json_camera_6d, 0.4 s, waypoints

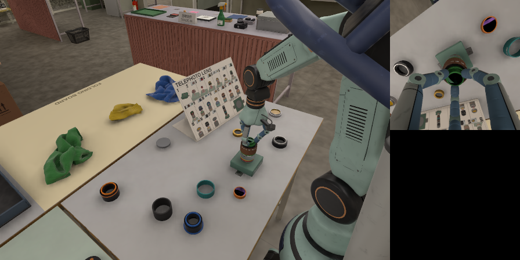R 201 34 864, 3 79 62, -100 -3 9, 30, tips 0 -22 146, 20 11 146, -21 12 146. Base. Camera 701, -4 -79 -62
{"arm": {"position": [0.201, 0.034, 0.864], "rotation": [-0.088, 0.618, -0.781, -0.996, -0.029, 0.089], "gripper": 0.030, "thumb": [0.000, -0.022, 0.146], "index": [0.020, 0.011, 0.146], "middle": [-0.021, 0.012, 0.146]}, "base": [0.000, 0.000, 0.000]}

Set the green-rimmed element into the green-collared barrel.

{"arm": {"position": [0.201, 0.034, 0.864], "rotation": [-0.092, 0.619, -0.780, -0.995, -0.031, 0.093], "gripper": 0.031, "thumb": [0.000, -0.024, 0.146], "index": [0.021, 0.012, 0.146], "middle": [-0.022, 0.012, 0.146]}, "base": [0.000, 0.000, 0.000]}
